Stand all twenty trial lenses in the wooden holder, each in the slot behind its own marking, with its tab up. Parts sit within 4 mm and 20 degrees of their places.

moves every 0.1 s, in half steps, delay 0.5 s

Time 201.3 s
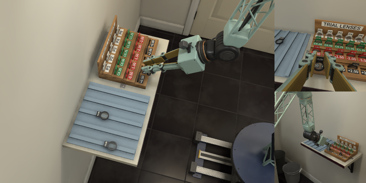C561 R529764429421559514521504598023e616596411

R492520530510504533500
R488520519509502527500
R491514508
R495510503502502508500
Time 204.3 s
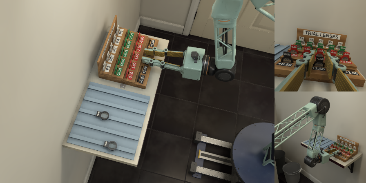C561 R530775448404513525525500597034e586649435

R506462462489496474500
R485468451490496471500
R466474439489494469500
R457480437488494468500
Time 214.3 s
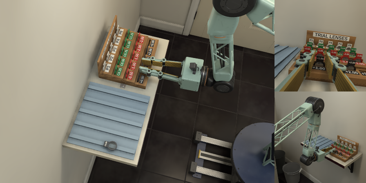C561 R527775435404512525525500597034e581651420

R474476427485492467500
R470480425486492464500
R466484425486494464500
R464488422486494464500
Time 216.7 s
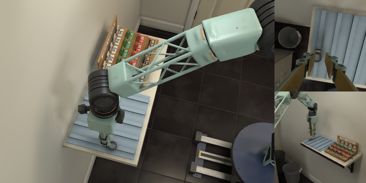C561 R488771350503600497524502597034e588632367

hold
hold
hold
R501502502
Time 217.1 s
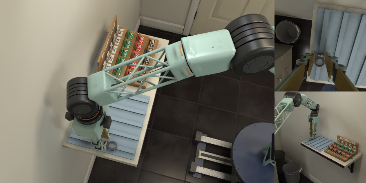C561 R484776349514599497525499597034e580647366

hold
hold
hold
R500512500
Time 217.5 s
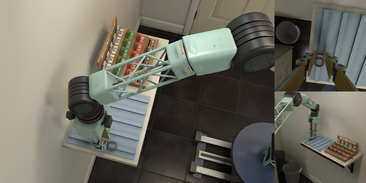C561 R484777349513599497525500597034e581646366

R500522500
R500526500
R500520500
R500514500
R500510500
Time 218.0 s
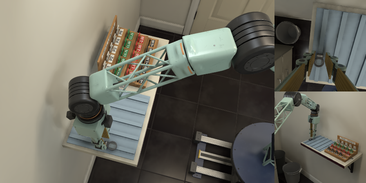C561 R484777349513599497525500597034e581646366

hold
hold
R500500500500500500479
hold
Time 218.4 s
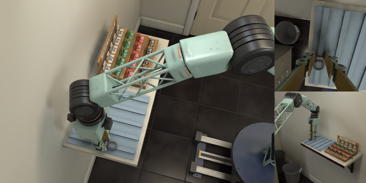C561 R484782349513599497525500597034e580649366

hold
hold
hold
hold
hold
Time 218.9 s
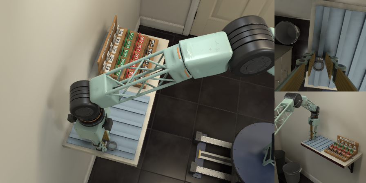C561 R484783349513599497525500597034e579649366

hold
hold
hold
R499498498
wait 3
R509482511500498507500
R518464522500496516500
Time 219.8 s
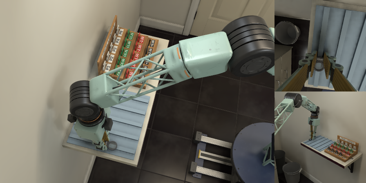C561 R484783349513599497525500597023e579649366

R528452539501496522500
R536460553502496524500
R544464564503496526500
R550462575504496527500
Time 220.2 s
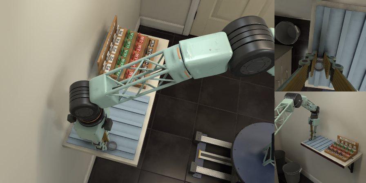C561 R484782349513599497525500597023e579649366

R553466583504496527500
R553470587506496526500
R555474591506496526500
R557476590506496526500
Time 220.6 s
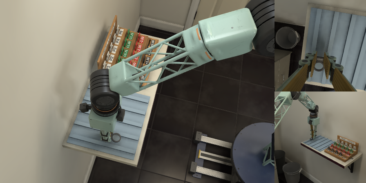C561 R490775357498600497522503598023e590627371

R555480591507498528500
R553484592507498528500
R551486591505500529500
R550486594505500529500
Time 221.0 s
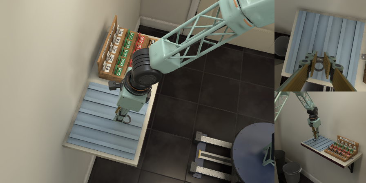C561 R501768375475597499517506598023e607604380

R549486604507502528500
R548490599507502528500
R546494598508504530500
R544496599506506531500
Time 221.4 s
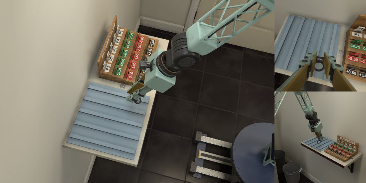C561 R513763395453588502514505599023e619591391

R543500598506506531500
R540502600509508532500
R538504601509510532500
R534506603507512533500
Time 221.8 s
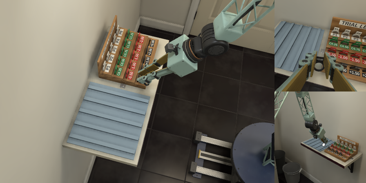C561 R524760415434575504512505599023e624587404

R528512604507512533500
R519518605510512533500
R508526597510512533500
R493532583510510533500
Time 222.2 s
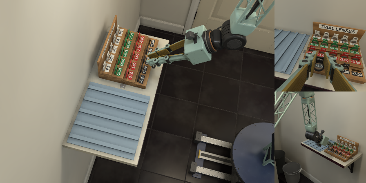C561 R534759436419558510514503599023e622594421

R482536564511506531500
R476534542511504526500
R478528522507502519500
R486516508
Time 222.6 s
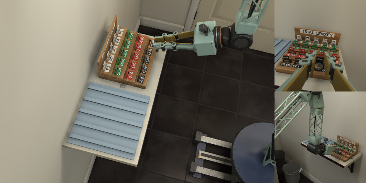C561 R541761458410539519521502598023e615610443

R495508503
hold
hold
hold
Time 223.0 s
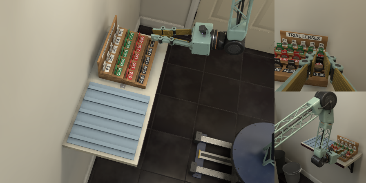C561 R538767472405518524524501597023e605634460

R498506501
R498514501
R500520500
R500520500
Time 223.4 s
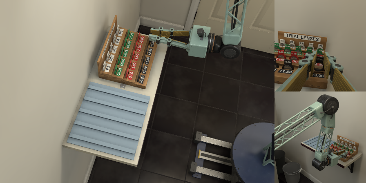C561 R537769473404513525525501597023e603641461

R500524500
R500522500
R500512500
R500508500
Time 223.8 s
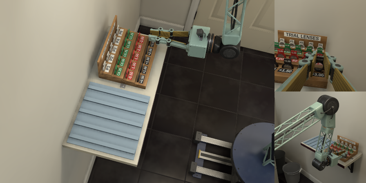C561 R536770473404514525525500597023e602642461

hold
hold
R502502499500500500511
hold
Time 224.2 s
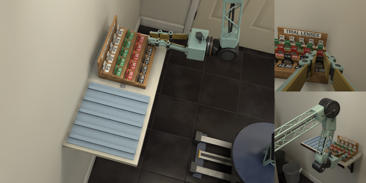C561 R536775473404513525525500597023e600647463

hold
R500500500
R504494500497500495500
R514480496493500488500
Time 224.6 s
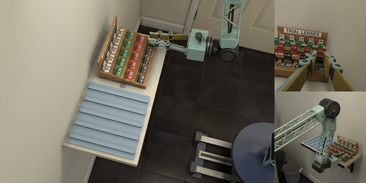C561 R536775473404513525525500597023e600648463

R519464496492498482500
R512456497490496478500
R507450500489496477500
R506446499488496475500
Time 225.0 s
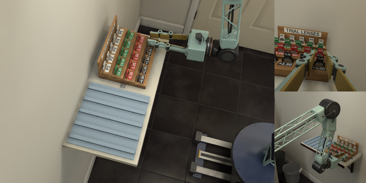C561 R537776473404514525525501597034e599648463

R506444499489496474500
R504444500492496475500
R506442499494498474500
R510442497496498473500
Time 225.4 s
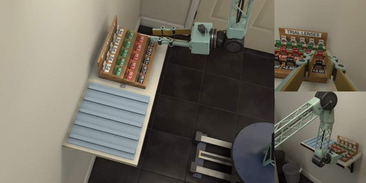C561 R539768472406526522524504597034e608631460

R513440495496500473500
R514442496497502467500
R513444495499502466500
R510452497501502469500
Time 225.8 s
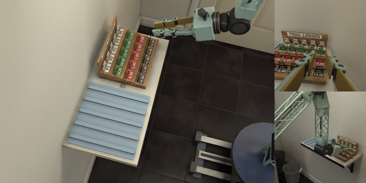C561 R541756472412543518523506597034e624605452

R503468498500502477500
R499484498
hold
R501502502502500499500
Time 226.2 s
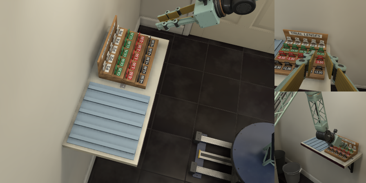C561 R543743471422561516524504597034e642583438

R500502500
hold
hold
hold
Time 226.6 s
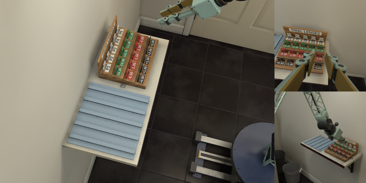C561 R544737471431571517525501597034e652574429

hold
hold
hold
hold
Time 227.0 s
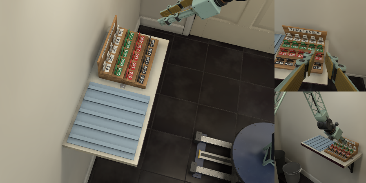C561 R544737471431571518525500597034e652574429

hold
hold
hold
hold
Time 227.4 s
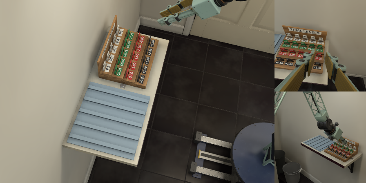C561 R544737471431571518525500597034e652574429

hold
hold
hold
hold
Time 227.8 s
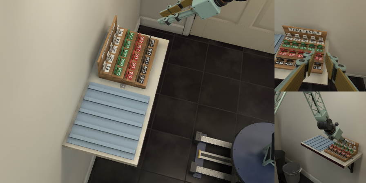C561 R544737471431571518525500597034e652574429

done
